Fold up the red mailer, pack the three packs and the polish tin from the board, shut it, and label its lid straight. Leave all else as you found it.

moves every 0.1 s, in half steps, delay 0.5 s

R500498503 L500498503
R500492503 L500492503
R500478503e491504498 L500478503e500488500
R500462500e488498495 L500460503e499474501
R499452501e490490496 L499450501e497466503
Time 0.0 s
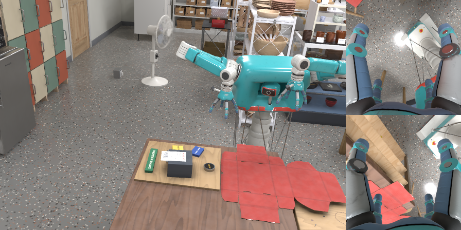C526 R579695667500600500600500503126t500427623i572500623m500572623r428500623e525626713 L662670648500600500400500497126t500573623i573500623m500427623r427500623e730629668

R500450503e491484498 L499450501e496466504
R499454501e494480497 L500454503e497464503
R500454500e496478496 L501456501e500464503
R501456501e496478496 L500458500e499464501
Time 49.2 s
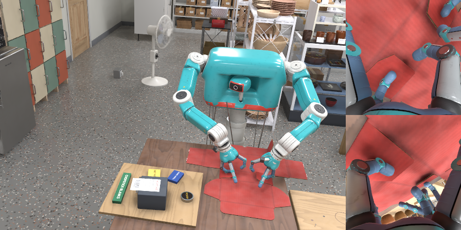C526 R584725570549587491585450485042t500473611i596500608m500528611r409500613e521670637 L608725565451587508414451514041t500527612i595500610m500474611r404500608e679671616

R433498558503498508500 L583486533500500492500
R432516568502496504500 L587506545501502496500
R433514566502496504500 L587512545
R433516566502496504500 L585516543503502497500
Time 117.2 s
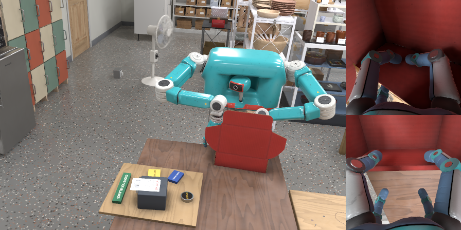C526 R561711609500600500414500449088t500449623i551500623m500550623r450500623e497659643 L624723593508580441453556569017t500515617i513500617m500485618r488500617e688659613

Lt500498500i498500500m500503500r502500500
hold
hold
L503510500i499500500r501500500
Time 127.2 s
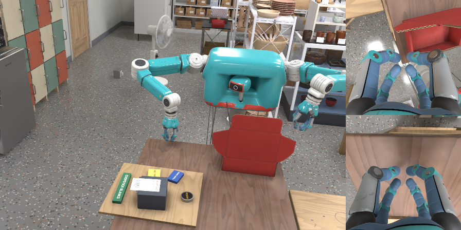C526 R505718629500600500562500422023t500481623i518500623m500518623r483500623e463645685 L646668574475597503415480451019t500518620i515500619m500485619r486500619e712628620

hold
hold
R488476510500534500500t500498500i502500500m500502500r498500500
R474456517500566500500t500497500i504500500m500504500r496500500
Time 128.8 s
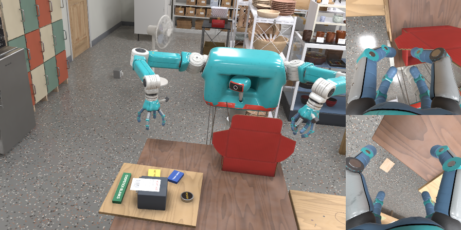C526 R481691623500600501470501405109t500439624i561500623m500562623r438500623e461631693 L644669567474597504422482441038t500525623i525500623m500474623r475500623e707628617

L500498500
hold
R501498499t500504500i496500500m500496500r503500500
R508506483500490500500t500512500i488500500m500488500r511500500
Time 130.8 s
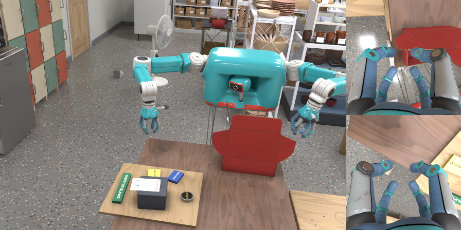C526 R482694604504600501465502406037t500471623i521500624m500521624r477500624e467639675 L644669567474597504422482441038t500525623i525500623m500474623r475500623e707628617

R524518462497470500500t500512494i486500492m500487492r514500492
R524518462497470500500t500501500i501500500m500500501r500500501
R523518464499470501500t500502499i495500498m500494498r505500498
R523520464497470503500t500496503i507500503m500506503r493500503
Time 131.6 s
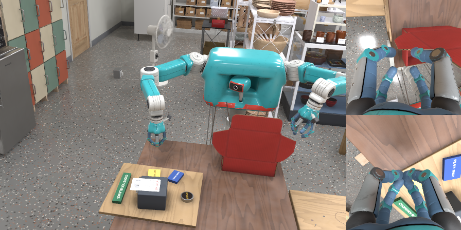C526 R492704586505600502511501401004t500490620i506500620m500508620r493500620e478647657 L644669567474597504422482441038t500525623i525500623m500474623r475500623e707628617

R523520464497472503500
R521520462497472503500
R520522464499472501500
R512532481500482503500
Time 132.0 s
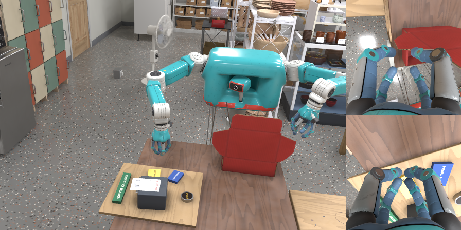C526 R497709578503600501533500405013t500487623i512500622m500513623r488500622e487650649 L644669567474597504422482441038t500525623i525500623m500474623r475500623e707628617

R504538496
R499536501
R499530501499500499500
R501524501
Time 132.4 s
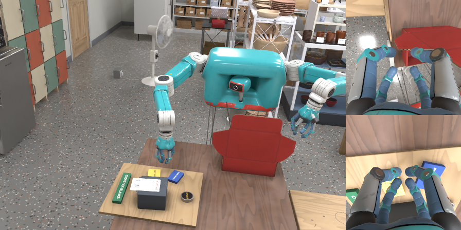C526 R501714569501600500553499415014t500486623i513500623m500514623r487500623e498652641 L644669567474597504422482441038t500525623i525500623m500474623r475500623e707628617

R500518503500500500500
R500514503
R500518503
R499524501
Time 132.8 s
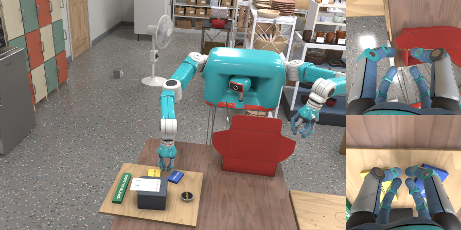C526 R503722566499600500559500420014t500486623i513500623m500514623r487500623e507656638 L644669567474597504422482441038t500525623i525500623m500474623r475500623e707628617

R500528503
R500528506i501500501m500500501
R500530508r499500501
R502530515
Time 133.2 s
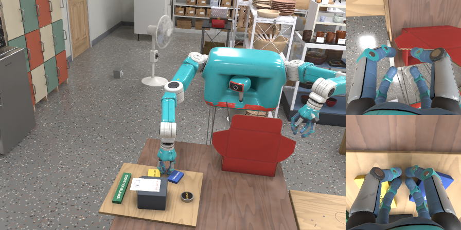C526 R503726566500600499560500420014t500487623i513500623m500514623r487500623e509658637 L644669568474597504422481441038t500525623i525500623m500474623r475500623e707628617

R504530522
R503530530t500499501
R504530537e463512523
Rt500498502i503500502
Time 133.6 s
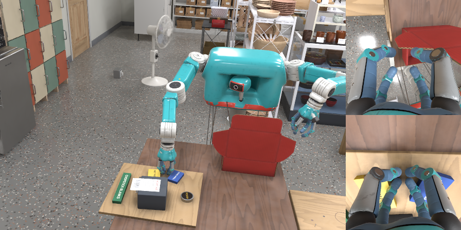C526 R503726566500600499560499420014t500486623i513500623m500514623r487500623e510658637 L645669568474597503422481441038t500525623i525500623m500474623r475500623e707628617

Rt500497502i504500502m500501501r503500501
R499530521
Rt500496502i505500502r504500500
Rr504500500
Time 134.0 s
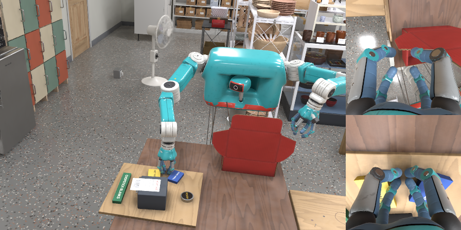C526 R503726567499600497560498420012t500488622i512500622m500513623r485500623e503659640 L644669567474597504422482441038t500525623i525500623m500474623r475500623e707629617

R498528520t500495502i505500502 L500494506t500504500i505500500m500496500r496500500
R498516511r505500500 L506484532498494493500t500513500i513500500m500487500r487500500
R497498506i506500502 L508476562497488489500t500520500i521500500m500480500r480500500
R497476506t500495502r505500500 L505486578497488486500t500525500i525500500m500475500r475500500
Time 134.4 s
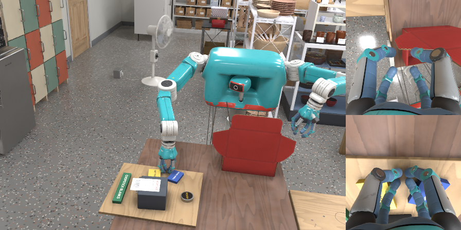C526 R504725569499600497560498420012t500488623i512500623m500514623r484500623e500658642 L645669567474597504422481441038t500525623i525500623m500474623r475500623e707628617

R503452508503504500500t500493501i508500501m500504500r500500499 L496504581497490486500t500526500i527500500m500473500r473500500
R522442526500518500500t500489499i511500499m500512499r487500499 L492514574498494487500t500521500i522500500m500478500r478500500
R539448549501534501500t500484499i516500499m500519500r478500500 L490516567500498489500r487500499
R549452564503546500500t500479499i522500499m500525500r472500500e445474533 L486518566501502490500r494500499
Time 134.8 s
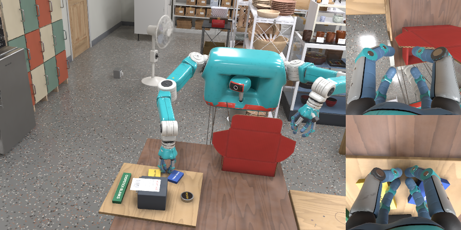C526 R504725568499600498560498420013t500487623i513500623m500514623r484500624e501658641 L645668570476597503422483439047t500530623i530500623m500470623r470500623e708627618

R562448571504556501500t500476499i525500500m500527500r471500500 L483522571501506490500
R571444576503562503500t500474499i527500499m500528499r471500499 L481524577501508490500t500499500e488494495
R573444578503564503500t500480499i522500499m500522499r478500499 L475524580501508490500
R571444579501566501500 L471522579501508493500
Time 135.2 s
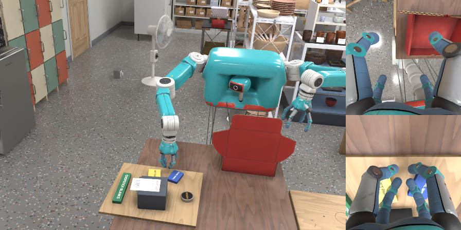C526 R506718571499600500555500417026t500478624i521500624m500518623r485500623e496654643 L645668586486599499426489434108t500562624i560500624m500440624r440500624e715624622

R573446578501568501500r494500500 L469520578501506493500
R575446578499568501500i502500500 L473514568
R573446578499568501500m500501500 L485504537500502497500
R573446580497568500500e504474496
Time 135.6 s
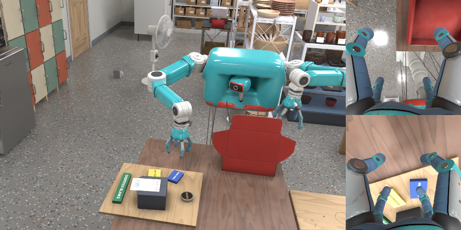C526 R518707586498600502518502402085t500450624i548500624m500548624r452500624e486648650 L642673602494600499423495437118t500566623i566500624m500435624r435500623e714623622

R573448580496566499500e507474493 L501498501
R571448579496562499500e516472485
R570448583496558499500
R558454573499546499500
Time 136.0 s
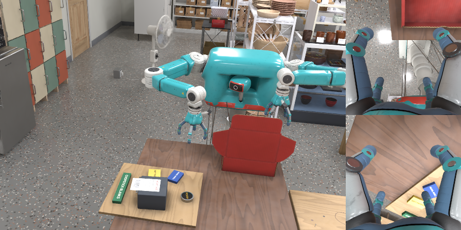C526 R534695603498600503469502405109t500439623i561500623m500561623r439500623e483644652 L635678618500600500420500440118t500565623i566500624m500435624r435500623e708623619

R530476538501524499500
R507492510501508499500
hold
hold
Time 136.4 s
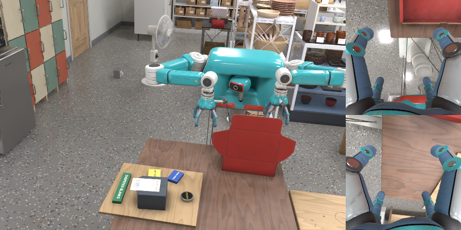C526 R550684621499600501428500431110t500439623i562500623m500562623r439500623e485639650 L635678619500600500420500440118t500565623i566500624m500435624r434500623e707623618

hold
hold
B496500495
B487500486
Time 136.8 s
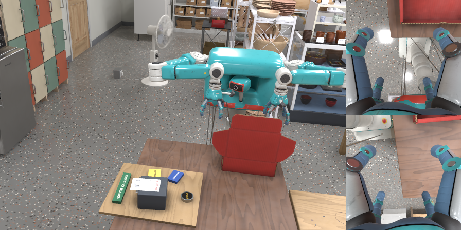C526 R558678630500600500415500447110t500439623i562500623m500562623r439500623e488635648 L635678619500600500420500440118t500565623i566500624m500435624r434500623e707623618

B476500473
B466500461
L499496504 B458500448
R500498503 B450500436
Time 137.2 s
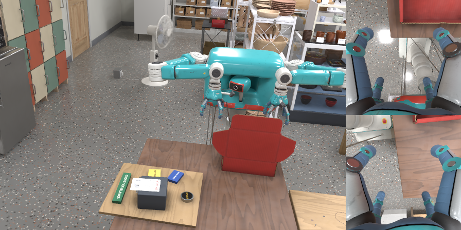C526 R558678630500600500415500448110t500439623i562500623m500562623r439500623e488635648 L635678619500600500420500440118t500565623i566500624m500435624r434500623e707623618

B443499426
R500496506 B438499417
L502498504 B435499407
R499498501 L499498501 B434498401
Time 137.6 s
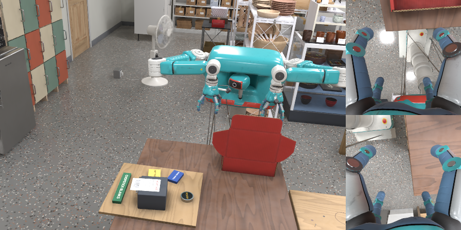C526 R555678646500600500411500454110t500439623i562500623m500562623r439500623e487635665 L631678629500600500415500447118t500565623i566500624m500435624r434500623e703623622

B435498398
L500498500 B438497399
B443496405
B450495411
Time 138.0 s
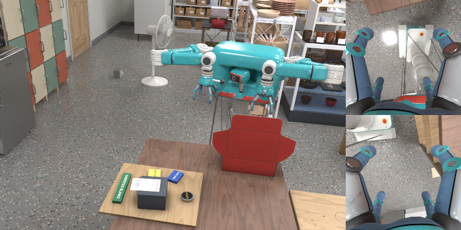C526 R553678681500600500405500470110t500439623i562500623m500562623r439500623e489635708 L625678651500600500408500462118t500565623i566500624m500435624r434500623e695623631

B457494418
B466493428
B476492440
B486491452
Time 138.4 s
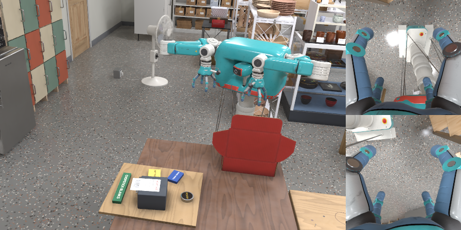C526 R555678720500600500400500490110t500439623i562500623m500562623r439500623e499635761 L620678676500600500402500482118t500565623i566500624m500435624r434500623e685623642

L500498497 B497491463
R499498499 B508490472
R498500496 B518489481
B527489487
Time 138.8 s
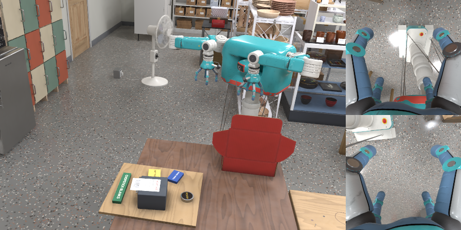C526 R561678745500600500400500504110t500439623i562500623m500562623r439500623e512635796 L618678693500600499400500496118t500565623i566500624m500435624r434500623e678623651

L501500496 B536489487
B545489478
L497500500 B552488470
B558488462
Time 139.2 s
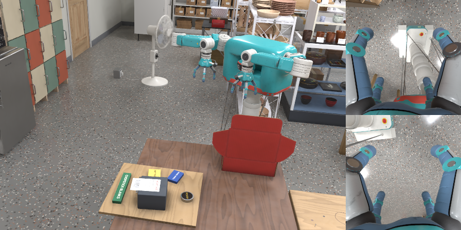C526 R557678755500600500401500516110t500439623i562500623m500562623r439500623e516635813 L608678696500600500400500508118t500565623i566500624m500435624r434500623e664623649

R499498501 L497498500 B563487458
B567486456
B568485454
L499498501 B568484453
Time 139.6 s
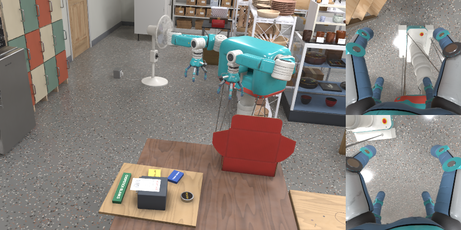C526 R542678754500600500404500527110t500439623i562500623m500562623r439500623e509635817 L586678690500600500402500519118t500565623i566500624m500435624r434500623e638623638

B567483456
B565481460
B561480463
B555479469
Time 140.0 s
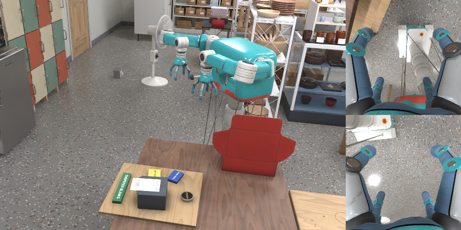C526 R516678757500600500411500545110t500439623i562500623m500562623r439500623e496635825 L547678685500600500407500537118t500565623i566500624m500435624r434500623e591623625

B547478476
B539477484
B530476493
L506496500 B521475502
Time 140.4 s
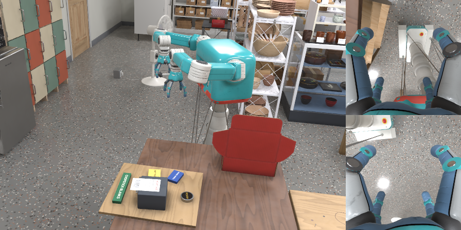C526 R490679764500600500421500562110t500439623i562500623m500562623r439500623e485635835 L506678688500600500416500555118t500565623i566500624m500435624r434500623e537623620

B511474511
hold
hold
R503496497
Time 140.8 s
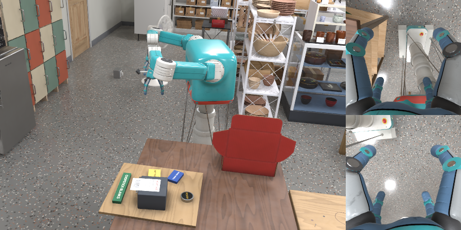C526 R473679772500600500431500572110t500439623i562500623m500562623r439500623e477635843 L479678694500600500425500566118t500565623i566500624m500435624r434500623e497623623

hold
hold
R503498500
hold
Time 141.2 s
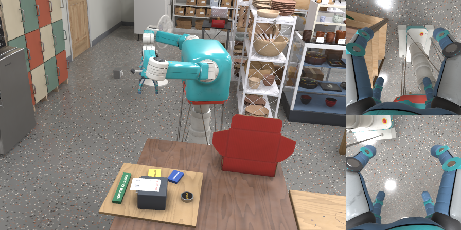C526 R468679771500600500430500571110t500439623i562500623m500562623r439500623e471635844 L474678693500600500424500565118t500565623i566500624m500434624r434500623e488623624

hold
hold
hold
B501500501
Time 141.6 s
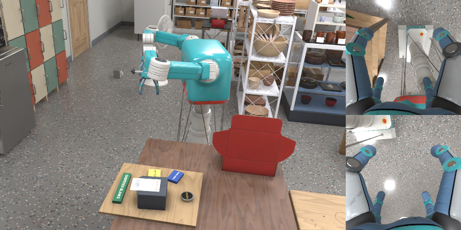C526 R468679771500600500430500571110t500439623i562500623m500562623r439500623e470635842 L475678693500600500424500565118t500565623i566500624m500434624r434500623e490623623

B506500504
B511500504
B518500511
B526500525
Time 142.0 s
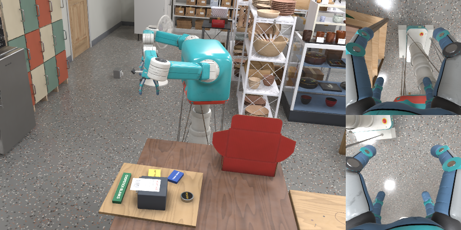C526 R468679771500600500430500571110t500439623i562500623m500562623r439500623e470635843 L475678693500600500424500565118t500565623i566500624m500434624r434500623e490623623

R500498497 B533501535
B541503540
B548504542
B554505541
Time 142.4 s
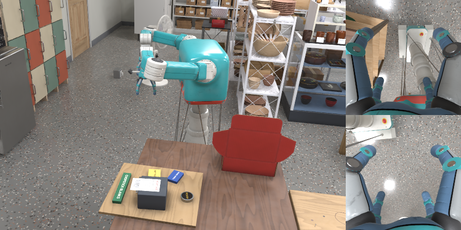C526 R463679770500600500430500571110t500439623i562500623m500562623r439500623e466635842 L469678693500600500424500565118t500565623i566500624m500434624r434500623e486623622

R499498499 L500498497 B559507540
B564508537
B567508531
B569509527
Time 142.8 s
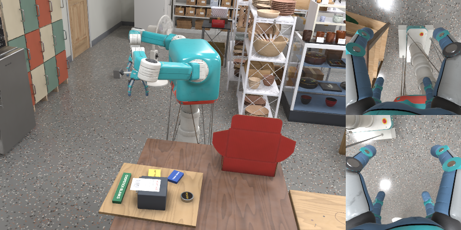C526 R445678762500600500425500566110t500439623i562500623m500562623r439500623e445635835 L458678685500600500419500559118t500565623i566500624m500434624r434500623e479623617

B571509526
L500498500 B571510522
B571510520
B570511519
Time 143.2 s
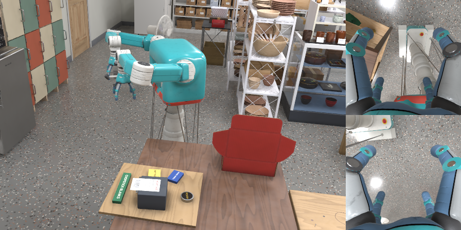C526 R416678744500600500416500554110t500439623i562500623m500562623r439500623e407635817 L440678669500600500411500546118t500565623i566500624m500434624r434500623e471623606

B569511518
R501498501 L501498501 B566511516
B563512513
L501498501 B559512510
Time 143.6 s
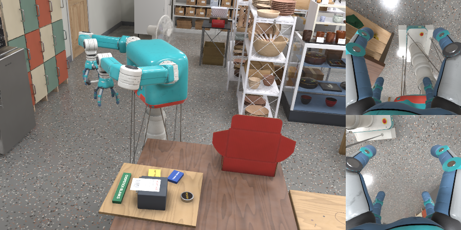C526 R386679721500600500409500542110t500439623i562500623m500562623r439500623e366635792 L419678650500600500406500534118t500565623i566500624m500434624r434500623e460623592

B554512507
B547513504
B540513500
B533514496
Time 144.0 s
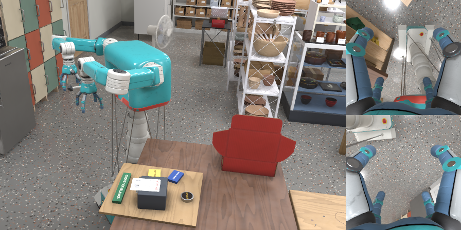C526 R360679697500600500405500531110t500439623i562500623m500562623r439500623e333635765 L402678631500600500403500522118t500565623i566500624m500434624r434500623e449623578

B526514491
R503496503 B518514487
B510515483
hold
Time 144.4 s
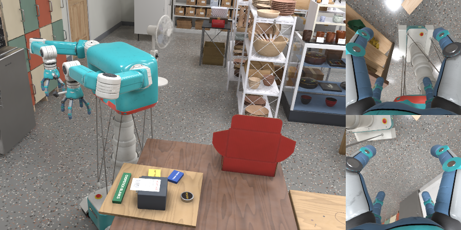C526 R343679678500600500403500522110t500439623i562500623m500562623r439500623e308635742 L390678616500600500401500514118t500565623i566500624m500434624r434500623e442623566

hold
hold
hold
hold
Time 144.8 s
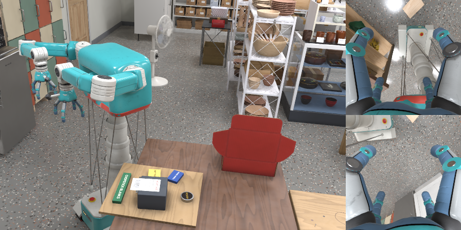C526 R336679669500600500402500520110t500439623i562500623m500562623r439500623e298635730 L385678609500600500401500511118t500565623i566500624m500434624r434500623e438623560

hold
hold
R501498501500494500500t500501500i499500500m500499500 L507498493 B500500500
R499496501500464500500t500506500i495500500m500494500r505500500 L526506454500498500500
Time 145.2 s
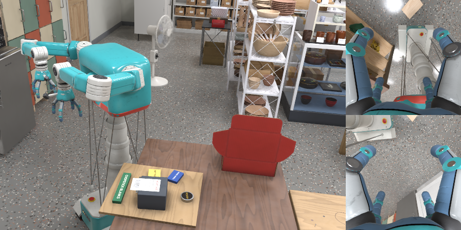C526 R336678672500600500403500522110t500439623i562500623m500562623r439500623e298635733 L383678610500600500401500514118t500565623i566500624m500434624r434500623e433623559

R499496501500430500500 L550514410497496500500
R503496500500416500500i495500500r505500500 L563516390497494500500
R503496503500414500500t500499500i499500500r501500500 L566514390499492499500
R502498504500412500500t500504501i490500501m500489501r510500501 L565514391499492499500
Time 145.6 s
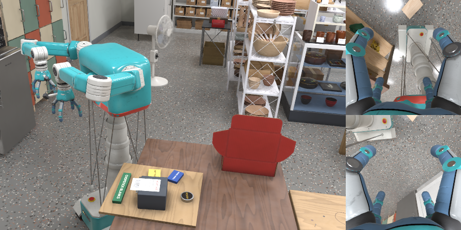C526 R336679672500600500402500522110t500439623i562500623m500562623r439500623e298635733 L383678610500600500401500514118t500565623i566500624m500434624r434500623e433623559

R503498503500412500500t500501500i499500500m500499500r501500500 L568516391499490499500
R503496500500412500500t500504500i492500500m500493500r508500500 L570518391497490497500e597490516
R503496500500412500500t500499500i503500500m500504500r497500500 L569516392498490496500e582484521
R501498501500414500500i503500500m500504500r497500500e499488504 L569516395498488496500
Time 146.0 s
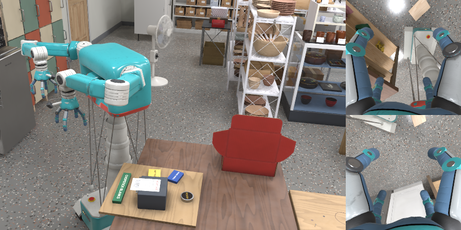C526 R335678672500600500404500471099t500444623i557500623m500556623r443500623e298636733 L393682590500600499401500510118t500565623i566500624m500434624r434500623e452625554

R500498503500420500500 L572518395497486497500
R501496501500450500500e500490503 L575518395496486499500
R503498503500482500500 L575518398494486497500
L576518399494484497500
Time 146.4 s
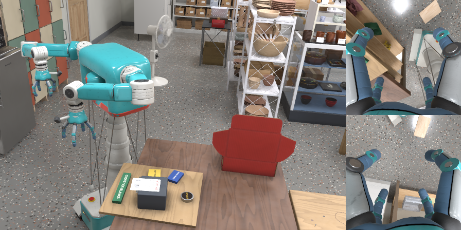C526 R336678672500600500443500418091t500447623i551500623m500550623r449500624e298638733 L408686566502600498400502503118t500565623i566500624m500434624r434500623e476624555

L578518401493482499500
L578520401490482502500
L579522402489482503500
L582524405487480505500
